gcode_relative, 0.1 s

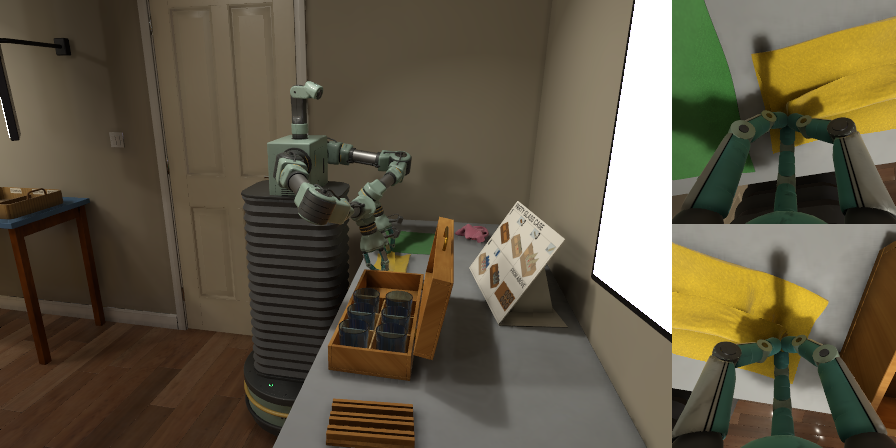R 396 -274 31, 31 0 -95, -25 -97 -8, 1, tips 0 -12 143, 7 0 146, -7 0 146. L 392 -54 31, 31 0 -95, 24 -97 8, 2, tips 0 13 143, 7 1 146, -7 1 145. Base. Camera 572 -1774 670, -21 93 -29, 98 22 -1

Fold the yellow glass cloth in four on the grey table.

T1 G91 G1 X0.0 Y-0.1 Z1.0 A-0.5 B0.1 C-0.5 S11.3
T1 M100 (thumb) 0.0 -10.0 6.0
T1 M100 (index) 13.0 7.0 13.0
T1 M100 (middle) -13.0 8.0 13.0
T2 G91 G1 X0.0 Y0.0 Z1.0 A0.0 B0.0 C0.0 S11.6
T2 M100 (thumb) 0.0 10.0 6.0
T2 M100 (index) 13.0 -8.0 13.0
T2 M100 (middle) -13.0 -8.0 14.0
